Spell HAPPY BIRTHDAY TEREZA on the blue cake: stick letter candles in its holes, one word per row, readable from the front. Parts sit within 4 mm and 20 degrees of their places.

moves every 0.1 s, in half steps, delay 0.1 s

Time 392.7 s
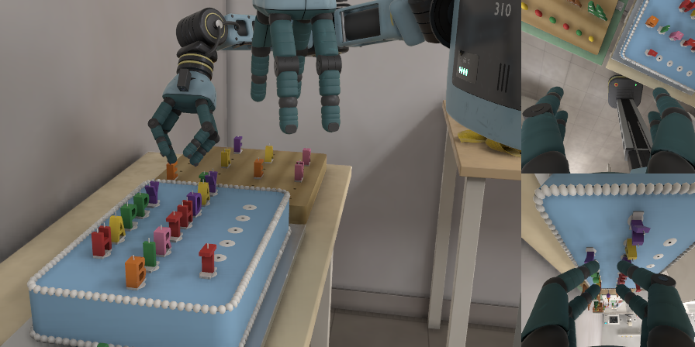C518 R467572506488581442598500480022t519481631i519519631m481519631r481481631e532533586 L507530404500600500480500598112t519566631i519434631m481434631r481566631e572488366

R471504638
R471506638
R470508637
R470516634
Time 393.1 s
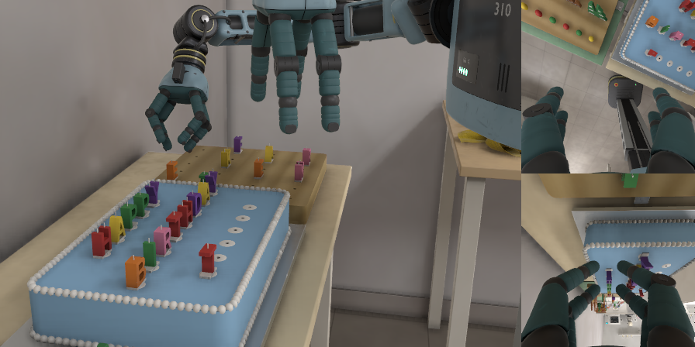C518 R462573529488580442598500480022t519481631i519519631m481519631r481481631e538530592 L507530404500600500480500598112t519566631i519434631m481434631r481566631e572488366

R472526629
R475538618
R481546597
R485550576
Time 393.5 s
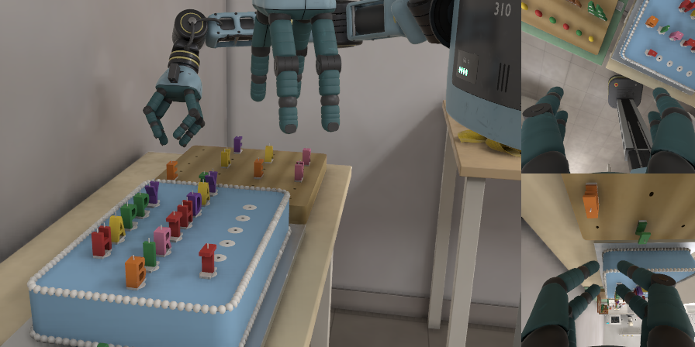C518 R457578550488580442598500480022t519481631i519519631m481519631r481481631e540530593 L507530404500600500480500598112t519566631i519434631m481434631r481566631e572488366

R490544553
R495534535
R500522519
hold
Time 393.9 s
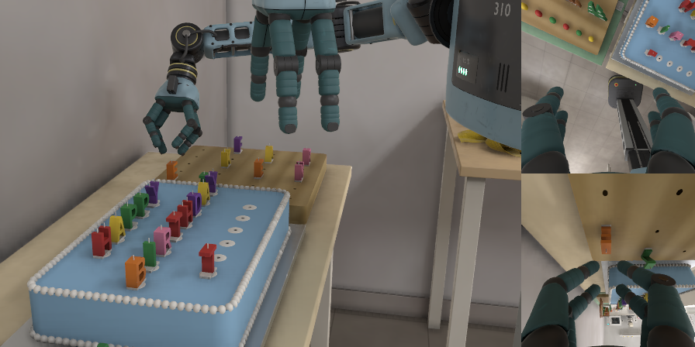C518 R455585559488580442598500480022t519481631i519519631m481519631r481481631e539532592 L507530404500600500480500598112t519566631i519434631m481434631r481566631e572488366

hold
hold
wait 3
R502496496
hold
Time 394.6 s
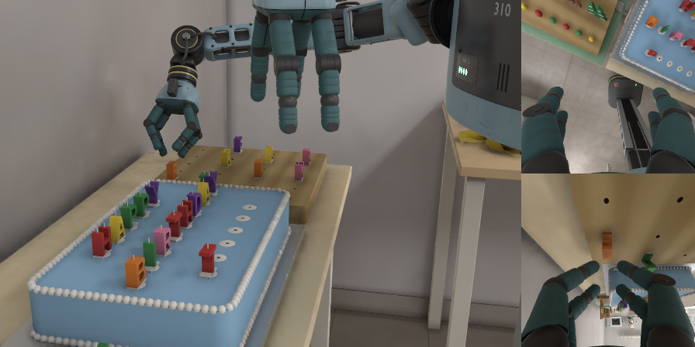C518 R455586560488581442598500480022t519481631i519519631m481519631r481481631e538532591 L507530404500600500480500598112t519566631i519434631m481434631r481566631e572488366

hold
R502498496
hold
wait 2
R502514499
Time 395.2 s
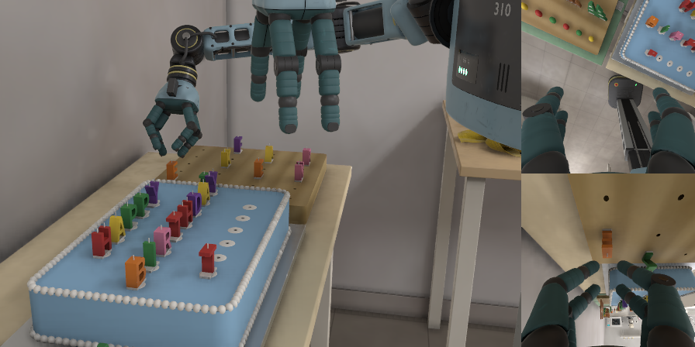C518 R455586559488581442598500480022t519481631i519519631m481519631r481481631e538532591 L507530404500600500480500598112t519566631i519434631m481434631r481566631e572488366

R500528500
R500538500
R500538500t500504500i500496500m500496500r500504500
R503528501
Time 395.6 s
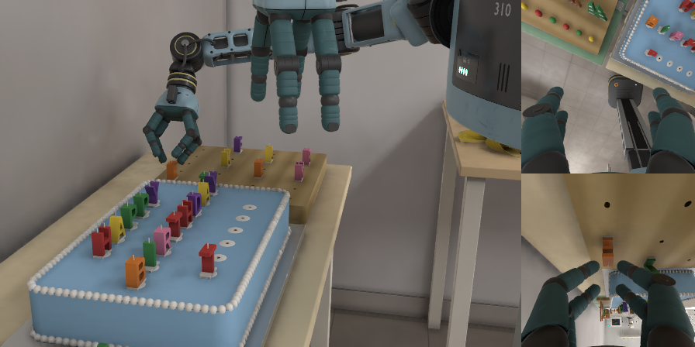C518 R455590559488581442598500480021t519481631i519519631m481519631r481481631e538534591 L507530404500600500480500598112t519566631i519434631m481434631r481566631e572488366

R503516501i500496500r500505500
Rt500504500i500496500m500496500r500505500
Ri500496500m500496500r500504500
Rt500504500i500496500r500504500
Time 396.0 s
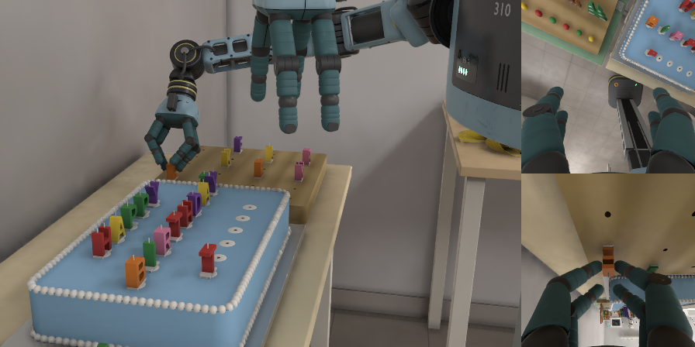C518 R455593559488581442598500480012t519486631i519515631m481514631r481487631e537535590 L507530404500600500480500598112t519566631i519434631m481434631r481566631e572488366

R502494499t500505498i500491497m500492497r500508497
R503474498t500516492i500474486m500476487r500525486
R503448498t500525485i500462473m500465475r500535474
R503412498t500522487i500465476m500473481r500527480
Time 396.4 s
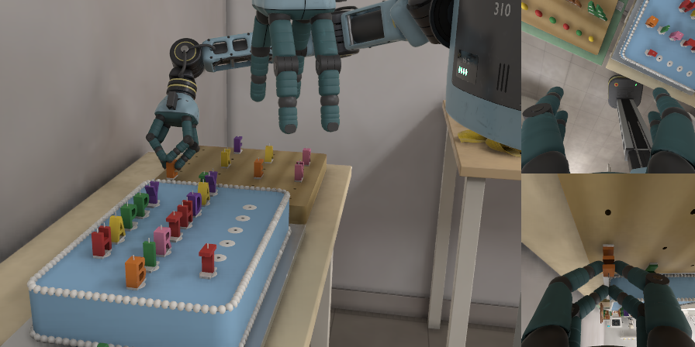C518 R455591559488581442598500480008t519489630i519513631m481506628r481495628e537535590 L506530404500600500480500598112t519566631i519434631m481434631r481566631e572488366

R503386493t500521489i500466478m500474483r500526482
R508372474i500466479m500475483
R515374451
R526400419
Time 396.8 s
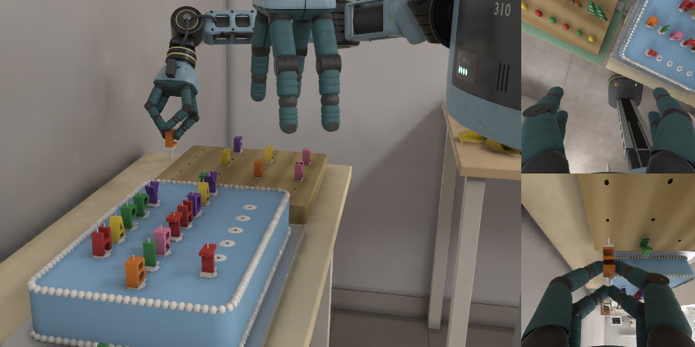C518 R455574557488581442598500479007t519489629i519513630m481505628r481496628e539530592 L507530404500600500480500598112t519566631i519434631m481434631r481566631e572488366

R533430392
R540462372
R541482362t500520490i500467479m500475484r500525483
R543494358
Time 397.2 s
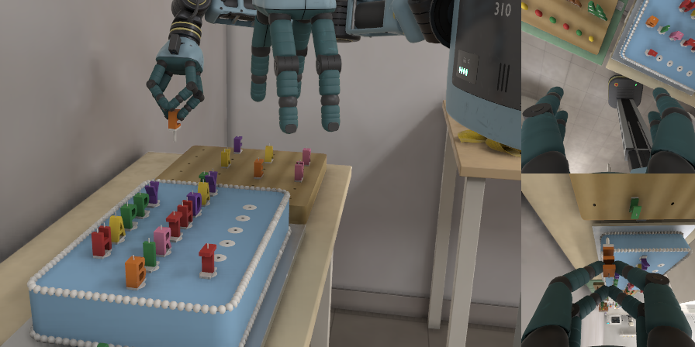C518 R460563541488581443598500479007t519489629i519513631m481505628r481496628e540527594 L507530404500600500480500598112t519566631i519434631m481434631r481566631e572488366

R545498357e474508480
R545498357
R543498358
R543500358i500467480m500476484r500524484
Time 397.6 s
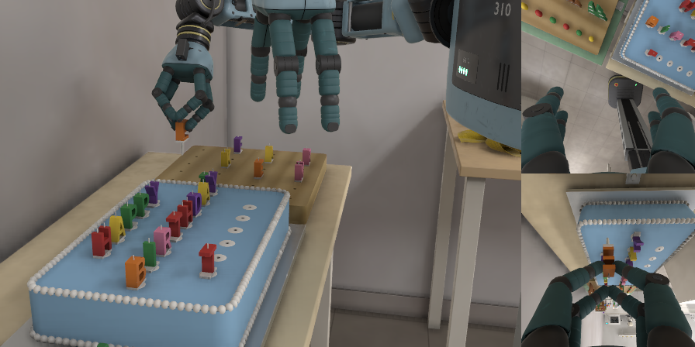C518 R466562518488581443598500479007t519489630i519513630m481505628r481495628e537528591 L507530404500600500480500598112t519566631i519434631m481434631r481566631e572488366

R542500356
R543498358
R543496358t500519490i500468480m500476485
R544498360
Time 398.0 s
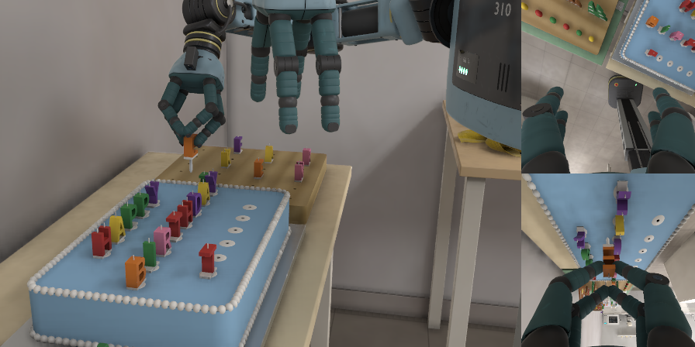C518 R472563494488581443598500479007t519489630i519513631m481505628r481495628e529531584 L507530404500600500480500598112t519566631i519434631m481434631r481566631e572488366

R544498360
R544498360
R543498361
R542502363e454504399
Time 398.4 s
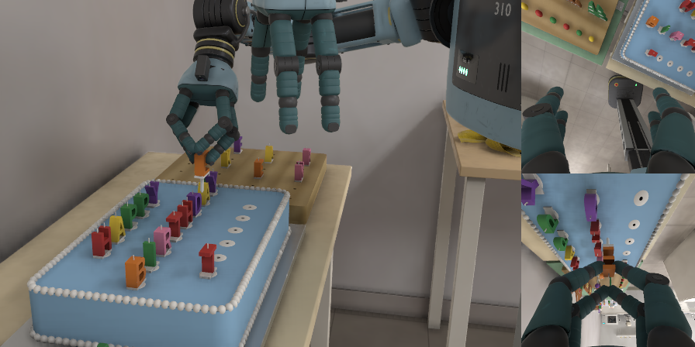C518 R479562471488581443598500480007t519489630i519513630m481505628r481495628e520534571 L507530404500600500480500598112t519566631i519434631m481434631r481566631e572488366

R540508372
R533520392
R527530416
R518536448
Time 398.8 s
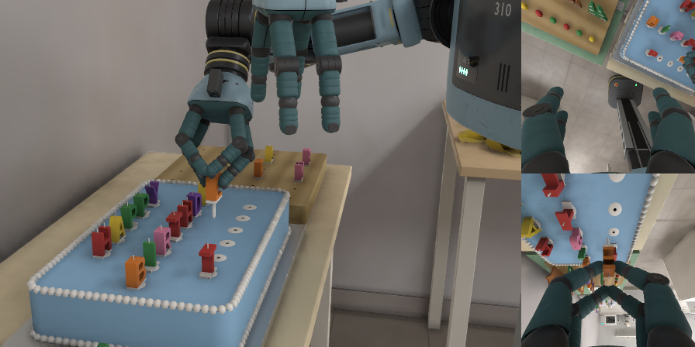C518 R484564451488581443598500480007t519489630i519513630m481505628r481495628e513535555 L507530404500600500480500598112t519566631i519434631m481434631r481566631e572488366

R511536475
R505526492
hold
hold
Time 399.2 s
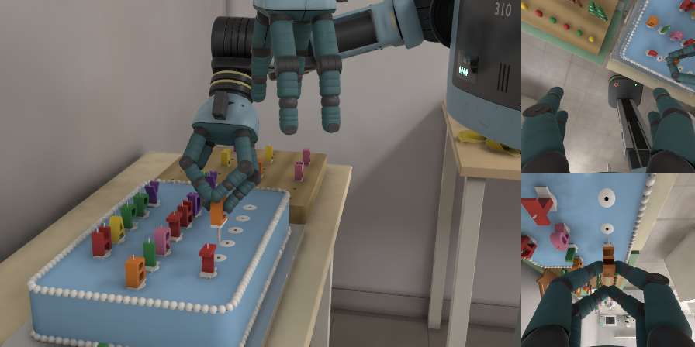C518 R486570445488581443598500480007t519489630i519513630m481505628r481495628e512538550 L507530404500600500480500598112t519566631i519434631m481434631r481566631e572488366

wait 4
R502500503
R500500504
hold
hold
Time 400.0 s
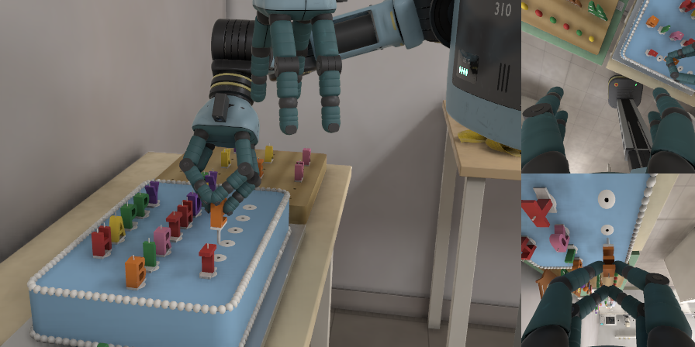C518 R486570446488581442598500480007t519489630i519513630m481505628r481495628e513538550 L507530404500600500480500598112t519566631i519434631m481434631r481566631e572488366

hold
R502514503i500467479
R502526503
R502532499
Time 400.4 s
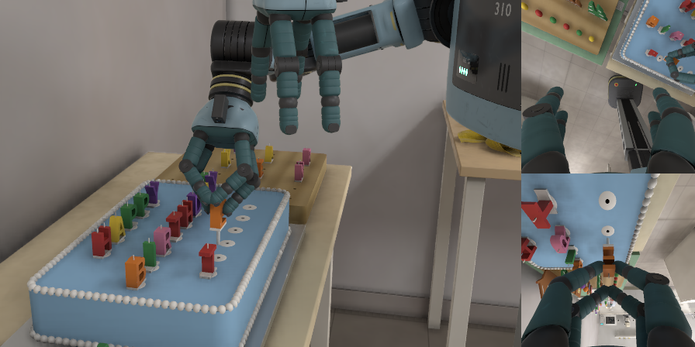C518 R485571446488581442598500480007t519489630i519513630m481505628r481495628e513538550 L507530404500600500480500598112t519566631i519434631m481434631r481566631e572488366

R501526495
R502520496
R503516501
hold
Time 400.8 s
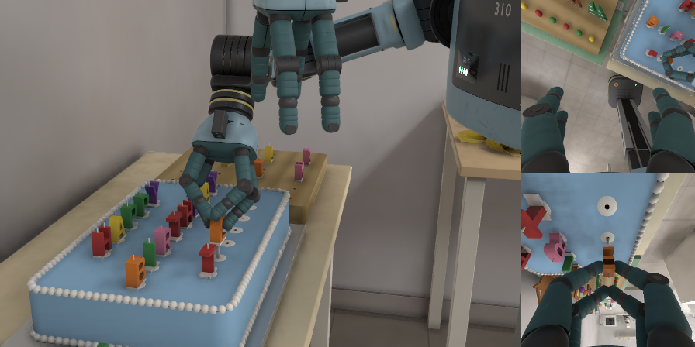C518 R485576445488581442598500480007t519489630i519513630m481505628r481495628e513540550 L507530404500600500480500598112t519566631i519434631m481434631r481566631e572488366

R503506505
R502502503
hold
hold
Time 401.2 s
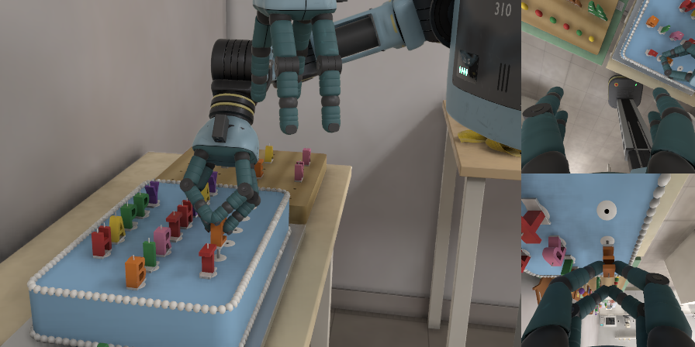C518 R486577445488581442598500480007t519489630i519513630m481505628r481495628e514541550 L507530404500600500480500598112t519566631i519434631m481434631r481566631e572488366

R501514502
R501530502
R501534502
R501528502t500514494i500474486m500481489r500519489
